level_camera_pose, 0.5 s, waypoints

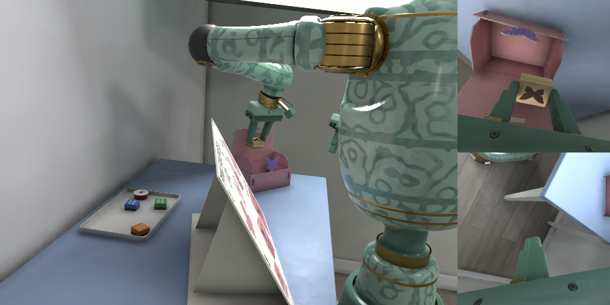R 403 387 1393, -35 91 -23, -76 -42 -49, 0. L 102 310 1194, -21 96 20, -83 -6 -56, 43. Base. Camera 467, 1 29 96, 100 -5 0
R601597598465591477424458451000 L525577548479596520417494444043 B500500500

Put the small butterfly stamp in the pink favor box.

L530581553479595522417494445036
